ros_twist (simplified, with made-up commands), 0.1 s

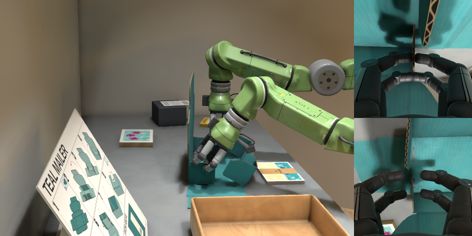R 533 -139 65, 0 0 -100, -14 99 0, 23, tips 19 -20 131, 18 19 130, -18 19 131, -18 -19 130. L 556 87 55, 57 8 -81, -14 99 0, 0, tips 18 8 129, 18 -6 131, -18 -6 129, -18 5 129. Base. Camera 353 1311 517, 20 -94 -26, -98 -21 2

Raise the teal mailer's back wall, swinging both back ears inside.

right_twist: {linear: {x: -0.004, y: 0.002, z: -0.095}, angular: {x: 0.00, y: 0.00, z: 0.00}}
right_gripper: {position: 0.015}
right_thumb: {thumb_x: 0.000, thumb_y: 0.000, thumb_z: 0.000}
right_index: {index_x: 0.000, index_y: 0.000, index_z: 0.000}
right_middle: {middle_x: 0.000, middle_y: 0.000, middle_z: 0.000}
right_ring: {ring_x: 0.000, ring_y: 0.000, ring_z: 0.000}
left_twist: {linear: {x: 0.000, y: 0.000, z: 0.000}, angular: {x: 0.00, y: 0.00, z: 0.00}}
left_gripper: {position: 0.000}
left_thumb: {thumb_x: 0.000, thumb_y: 0.000, thumb_z: 0.000}
left_index: {index_x: 0.000, index_y: 0.000, index_z: 0.000}
left_middle: {middle_x: 0.000, middle_y: 0.000, middle_z: 0.000}
left_ring: {ring_x: 0.000, ring_y: 0.000, ring_z: 0.000}
cmd_vel: {linear: {x: 0.000, y: 0.000}, angular: {z: 0.00}}
